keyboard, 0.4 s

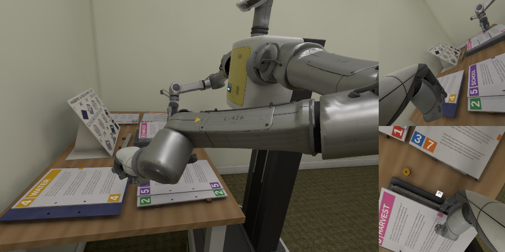R -110 353 1151, -3 48 -87, -1 87 49, 23, tips 16 34 134, 25 74 135, 6 74 134, -11 46 65. L -143 308 437, -26 93 27, 64 37 -67, 0, tips 22 -47 87, 19 -51 134, 6 -47 80, -11 -43 72. Base. Camera 1180, 2 31 95, 100 -6 0

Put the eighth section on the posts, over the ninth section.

R> a2 f6 w2 i10 l1 z5 thumb 0 -1 0 index 0 -2 0 middle 0 1 1 ring 0 -2 4
